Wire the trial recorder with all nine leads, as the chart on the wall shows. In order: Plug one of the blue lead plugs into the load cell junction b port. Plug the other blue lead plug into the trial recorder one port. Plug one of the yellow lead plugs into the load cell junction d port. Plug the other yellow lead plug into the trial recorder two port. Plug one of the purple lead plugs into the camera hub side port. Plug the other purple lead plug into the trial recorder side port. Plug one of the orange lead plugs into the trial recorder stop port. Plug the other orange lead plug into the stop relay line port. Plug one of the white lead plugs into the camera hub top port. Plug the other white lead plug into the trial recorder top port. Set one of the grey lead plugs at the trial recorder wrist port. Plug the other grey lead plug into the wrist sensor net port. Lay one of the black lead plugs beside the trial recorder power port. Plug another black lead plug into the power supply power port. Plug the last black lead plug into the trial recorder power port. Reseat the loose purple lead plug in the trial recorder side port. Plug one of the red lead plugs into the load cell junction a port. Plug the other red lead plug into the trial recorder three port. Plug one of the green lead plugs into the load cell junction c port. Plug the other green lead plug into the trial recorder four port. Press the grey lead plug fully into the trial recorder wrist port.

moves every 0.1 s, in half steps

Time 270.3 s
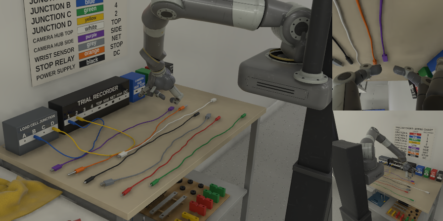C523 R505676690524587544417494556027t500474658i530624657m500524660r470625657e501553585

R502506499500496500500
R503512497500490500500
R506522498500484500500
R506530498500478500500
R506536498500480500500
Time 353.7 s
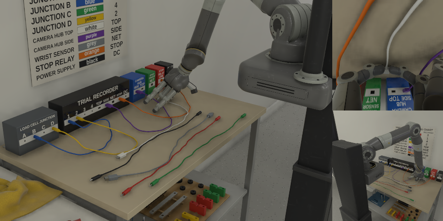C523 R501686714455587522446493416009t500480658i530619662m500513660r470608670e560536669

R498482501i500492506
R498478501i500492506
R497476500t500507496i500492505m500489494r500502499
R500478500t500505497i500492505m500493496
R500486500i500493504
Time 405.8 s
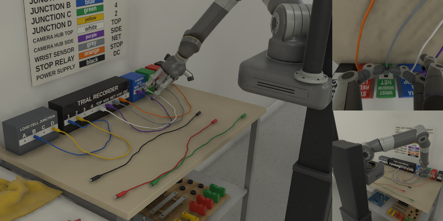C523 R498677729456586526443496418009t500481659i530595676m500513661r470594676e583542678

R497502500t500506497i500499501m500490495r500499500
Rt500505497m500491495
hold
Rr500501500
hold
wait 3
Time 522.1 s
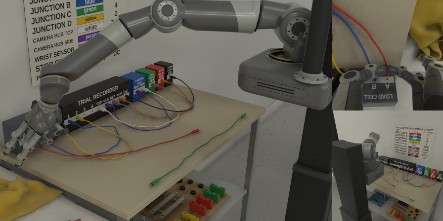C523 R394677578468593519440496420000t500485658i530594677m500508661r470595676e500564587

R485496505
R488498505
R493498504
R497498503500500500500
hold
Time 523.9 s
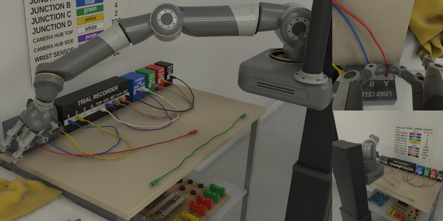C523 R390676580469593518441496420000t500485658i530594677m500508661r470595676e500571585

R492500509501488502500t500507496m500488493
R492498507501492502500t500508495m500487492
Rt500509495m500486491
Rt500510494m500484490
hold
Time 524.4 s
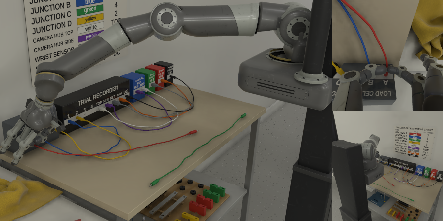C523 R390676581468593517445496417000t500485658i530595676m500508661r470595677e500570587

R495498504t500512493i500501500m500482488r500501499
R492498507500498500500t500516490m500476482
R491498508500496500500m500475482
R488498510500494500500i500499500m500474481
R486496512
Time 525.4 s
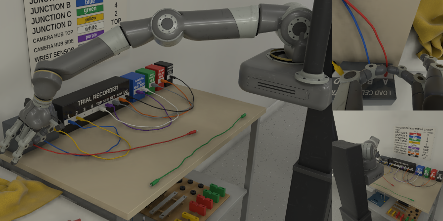C523 R389676582469594516447496415000t500485658i530595676m500508661r470595676e500575586

hold
R492496507
R500496500
R503498497
hold
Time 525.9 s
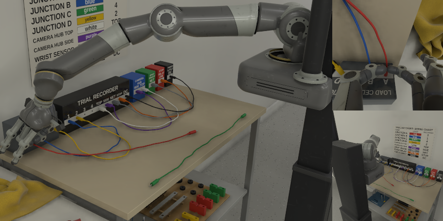C523 R389676582467593516447496415000t500486659i530595676m500508661r470595677e500571587

hold
R502498499t500514491i500498501m500478484r500498500
Rt500510494i500496502m500483489r500496501
Ri500497501m500484489r500498501
Rt500512493i500499500m500481488r500501500
Rt500513492i500502499m500479486
Rt500515490m500477483r500502499
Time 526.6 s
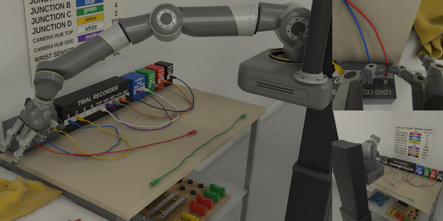C523 R389676582467593516447496415000t500485659i530593677m500508662r470593677e500571587

Rt500516489m500475481
Rt500513492m500480486
R500500500t500505498i500499500m500493496r500499500
R498500501t500499500m500501500
Rt500497500m500502500
Rt500496500m500504500
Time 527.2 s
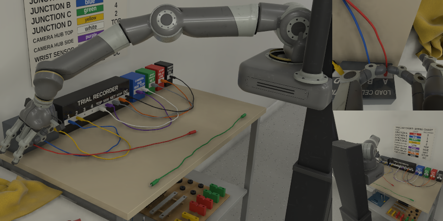C523 R389676582467593516447496415002t500484659i530592677m500509662r470593677e500572587

Rt500495500m500505500
Rt500492500i500513494m500509499r500513494
Rt500493500i500523488m500506499r500523488
R500500500t500494499i500519489m500504499r500521488
R502498499i500516490r500516489
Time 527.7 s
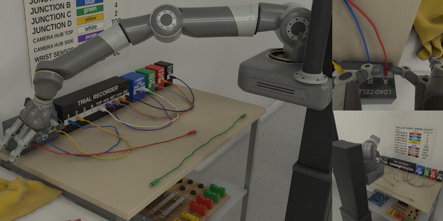C523 R388676582467593516447496415018t500476658i530612666m500517661r470614666e500572587

R507488496t500501499i500512491r500511491
R516474494500502500500t500501500i500509493m500503500r500508493
R538468499500510500500t500502500i500504496r500505495e503426521
R559470504500518500500i500505496e510408523
R576474511500526500500r500502499e517400514
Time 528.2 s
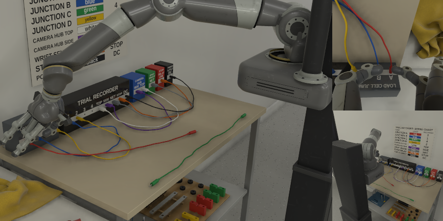C523 R398669582468593519440495420019t500477658i530622659m500520661r470624657e501556591

R592480521500536500500e520404504
R603488527500540500500i500501499e520414496
R604494532502540499500e522426492
R603496533502538499500e522436489
R600498533502538499500e522446489
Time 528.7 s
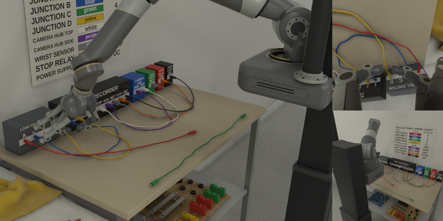C523 R426666590475592529416494447019t500477658i530625657m500520661r470625657e507532590

R603500533503538497500e521454490
R603500533503538497500
R601502534502536499500
R600504536502536499500
R600506536502536499500
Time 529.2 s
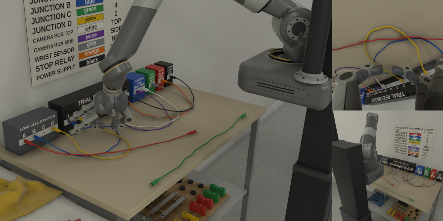C523 R454667600486592537402494479019t500477658i530625657m500520661r470625657e513520588

R601506534503538497500
R601506534503538497500
R600506536502536499500
R601508537500536497500
R598508537500536497500
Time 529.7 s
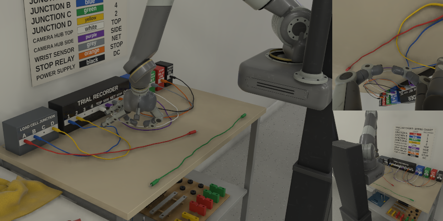C523 R482669610500592540401494514019t500477658i530625657m500520661r470625657e517514587

R600510536502536499500
R601512537502536499500e505494515
R600514536502536499500e501498520
R596514538502538499500
R597518535502538496500
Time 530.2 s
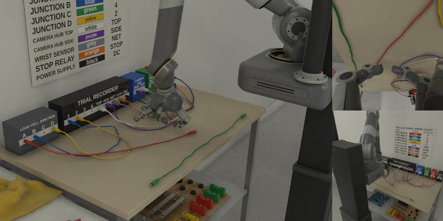C523 R509672621515591539412494547019t500477658i530625657m500520661r470625657e518512590

R591520532500536497500
R573522527502526499500
R548520519502514499500
R523514509
R508506503
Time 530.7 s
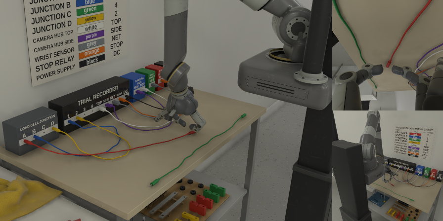C523 R524677626522591536421495561019t500477658i530625657m500520661r470625657e516516592

R501502502500500500500
hold
R500500500
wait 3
R501504504500506500500
R501510510500512500500
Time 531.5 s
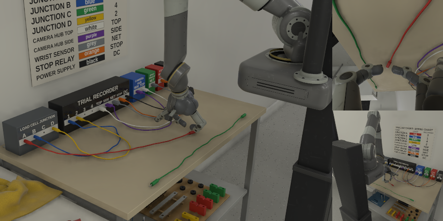C523 R524677626522591536421495561019t500477658i530625657m500520661r470625657e515517592

R500520521500518500500
R499528527499524498500
R501534526499524498500
R500536518498518501500
R501530507
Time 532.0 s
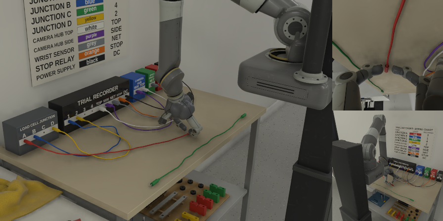C523 R524685632529591530435495576019t500477658i530625657m500520661r470625657e513525604

R500520500
R499510498i500499501
R498506501i500498502
R498506501
Ri500497503
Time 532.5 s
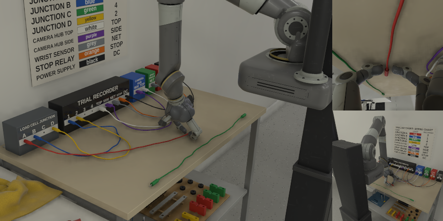C523 R524687632529591531436494577019t500478657i530627655m500520661r470625657e511526603

Rt500499501i500496503
hold
Rt500499502i500496503
hold
Rt500503501i500497503m500495499
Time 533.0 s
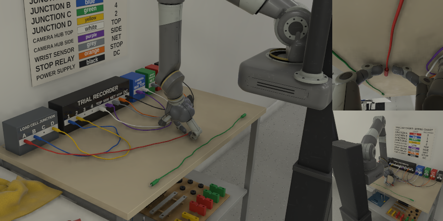C523 R524687632529591530436494577020t500477657i530626655m500520661r470625657e512526603

Rt500504501i500498502m500494500
Rt500504501i500498502
Rt500504501i500498502m500495500
Rm500494500
Rt500503501
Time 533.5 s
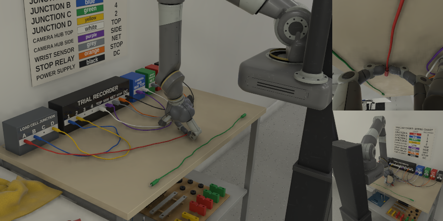C523 R524687632529591530436494577007t500482657i530627655m500512660r470625657e512526603

Rt500503501i500498502m500495500
Rt500504501m500494500
hold
R498502501t500499500m500498499
R498498501t500502499i500496504m500495497r500499501
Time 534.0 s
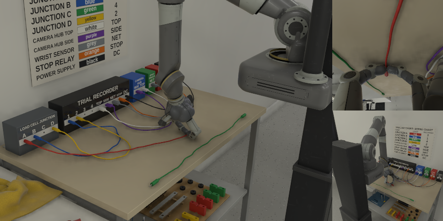C523 R524687632529591530436494577000t500485658i530626655m500508661r470625657e512526603

R500494500t500504498i500493506m500492495r500494505
R501490502i500493506m500492495r500490508
R501484502t500505497i500493506
R501478502t500504498i500492506m500493496r500492506
R500476500t500503498i500492506m500495497r500492505
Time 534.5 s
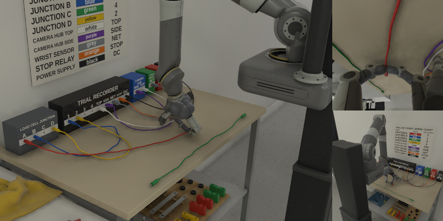C523 R524684632529591530436495576000t500484658i530618663m500507661r470615665e514523604

R502478499t500503499i500492506r500493505
R500486500i500493504
R500496500i500496502r500498501
Rr500500499
hold
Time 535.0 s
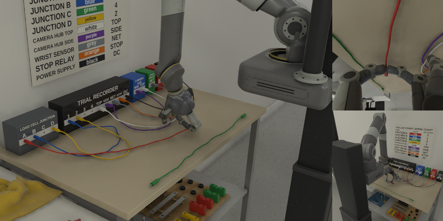C523 R524681632529591530436495576000t500484659i530608669m500507661r470607670e515520604

hold
R494488500502496499500t500504497i500499501m500493496r500499501
R486476499500490500500t500505497i500494504m500492495r500495503
R472472498501474502500i500492505r500493504e513474478
R458472497503458503500i500492505r500492504e509474458
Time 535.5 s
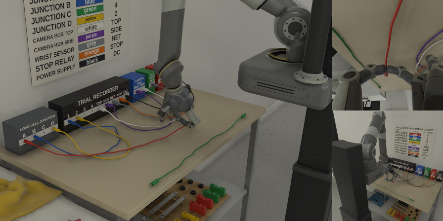C523 R521677632526591533428495570000t500484658i530604672m500507661r470604671e517516602

R444474496501450504500i500494503m500491495r500493504
R435480495501446504500t500506496i500496502m500490494r500494503
R433486499501444504500t500507496i500497501m500488493r500495503
R429488498501444504500t500508495i500497501m500487492
R426490498501446504500t500509495i500497501m500486491
